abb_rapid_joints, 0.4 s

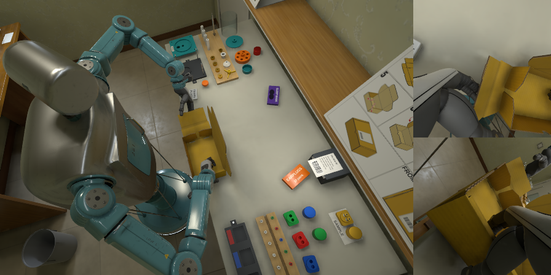R joints 53 49 -86 115 48 -38 -26, 386 -113 22, 34 -4 -94, -1 100 -5, 62, tips 15 8 125, 21 83 126, 4 85 125. L joints 83 69 -110 116 105 -43 90, 336 180 109, -35 -87 -35, -35 -22 91, 69, tips 15 -5 124, 21 -89 125, 4 -88 125. Torso joints 341. Base. Camera 388 -440 993, 1 47 -88, 96 -26 -13
T_ROB_R: MoveAbsJ [53.3,49.3,-85.8,115.2,47.8,-38.2,-25.5], vmax, fine, tool0;
T_ROB_R: g_MoveTo 61.6;
T_ROB_R: Set_thumb [15.2,7.7,124.5];
T_ROB_R: Set_index [20.7,83.2,125.6];
T_ROB_R: Set_middle [3.8,85.4,125.5];
T_ROB_L: MoveAbsJ [82.6,68.8,-109.9,115.9,105.2,-43.4,90.4], vmax, fine, tool0;
T_ROB_L: g_MoveTo 69.3;
T_ROB_L: Set_thumb [15.0,-4.6,124.2];
T_ROB_L: Set_index [21.1,-89.3,125.1];
T_ROB_L: Set_middle [4.3,-88.5,125.2];
Set_torso [340.9];
Set_base [0.0,0.0,0.0];

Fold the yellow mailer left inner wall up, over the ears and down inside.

T_ROB_R: MoveAbsJ [52.8,48.5,-86.2,114.5,46.4,-39.4,-25.0], vmax, fine, tool0;
T_ROB_R: g_MoveTo 66.6;
T_ROB_R: Set_thumb [15.2,7.2,124.5];
T_ROB_R: Set_index [25.5,92.8,125.6];
T_ROB_R: Set_middle [3.8,85.6,125.5];
T_ROB_L: MoveAbsJ [80.2,70.8,-109.5,121.0,100.5,-33.4,61.7], vmax, fine, tool0;
T_ROB_L: g_MoveTo 68.6;
T_ROB_L: Set_thumb [15.1,-4.7,124.2];
T_ROB_L: Set_index [21.8,-87.2,125.9];
T_ROB_L: Set_middle [3.9,-88.2,124.8];
Set_base [0.0,0.1,0.0];
